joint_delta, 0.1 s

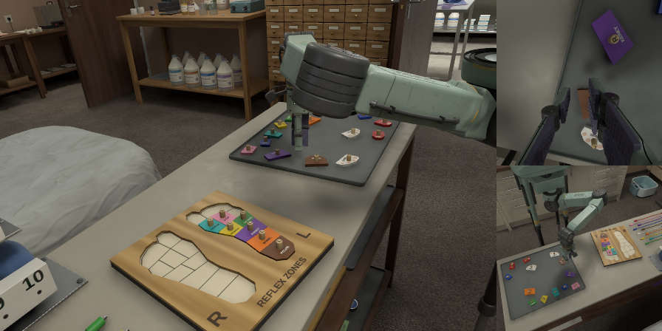R joints -51 108 85 119 72 86 -82, 632 -74 78, 0 1 -100, 24 -97 -1, 24. Torso joints 570. Base. Camera 313 778 503, 43 -77 -47, -89 -46 -7

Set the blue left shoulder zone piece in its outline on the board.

R582508506497492486449500 B500500500
